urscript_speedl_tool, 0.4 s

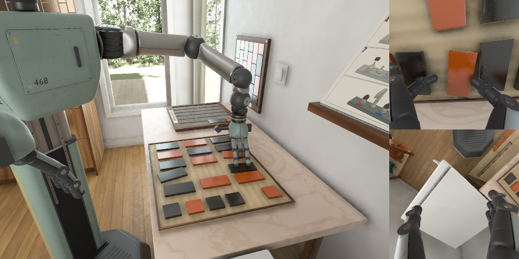R -238 230 213, 0 100 0, 50 0 87, 126, tips 0 -75 145, 23 74 147, 0 74 147, -23 74 147. L 174 495 788, 1 100 -5, -5 6 100, 61, tips 0 40 137, 23 -102 130, 0 -39 139, -23 -103 129. Base. Camera 520, 0 44 90, 100 0 0

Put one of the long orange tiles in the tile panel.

speedl(in_tool([0.001, 0.000, 0.000, 0.00, 0.00, 0.00]), a=5) # right
rq_move(0) # right
set_thumb([0.000, 0.000, 0.000]) # right
set_index([0.000, 0.000, 0.000]) # right
set_middle([0.000, 0.000, 0.000]) # right
set_ring([0.000, 0.000, 0.000]) # right
speedl(in_tool([0.001, -0.017, 0.004, 0.00, 0.00, 0.00]), a=5) # left
rq_move(132) # left
set_thumb([0.000, 0.000, 0.000]) # left
set_index([0.000, 0.000, 0.000]) # left
set_middle([0.000, 0.000, 0.000]) # left
set_ring([0.000, 0.000, 0.000]) # left
set_base([0.000, 0.000, 0.000])
